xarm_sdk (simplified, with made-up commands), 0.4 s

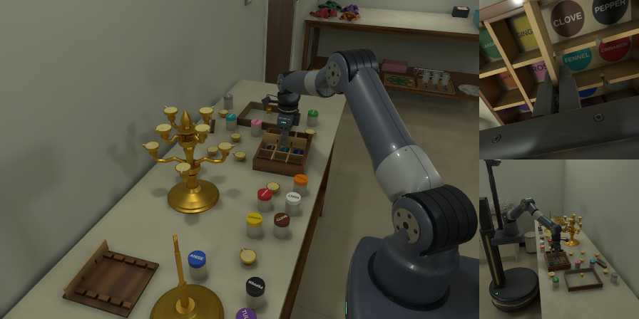R 427 -510 65, 1 0 -100, 0 -100 0, 4. Base. Camera 264 566 729, 24 -79 -57, -96 -29 0
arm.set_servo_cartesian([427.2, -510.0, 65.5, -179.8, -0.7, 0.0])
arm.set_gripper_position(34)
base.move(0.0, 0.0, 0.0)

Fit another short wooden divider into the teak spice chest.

arm.set_servo_cartesian([427.5, -510.4, 60.0, -180.4, -3.2, 0.0])
arm.set_gripper_position(3)
base.move(-0.1, -0.2, 0.0)
